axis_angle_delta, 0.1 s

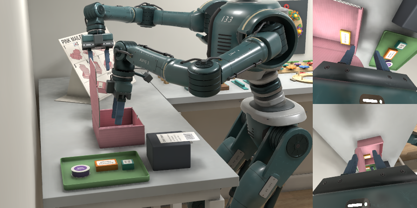R 508 -192 1000, -1 38 -93, -100 1 1, 44. L 507 133 908, 17 0 -98, 3 100 0, 57. Base. Camera 754 1653 1384, -23 -93 -27, -97 24 -2

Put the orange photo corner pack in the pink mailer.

right position: 0.0 0.0 0.0
left position: 0.6 5.6 -0.2; rotation: 0.80 0.58 0.17 0.1
base: 0.0 0.0 0.0
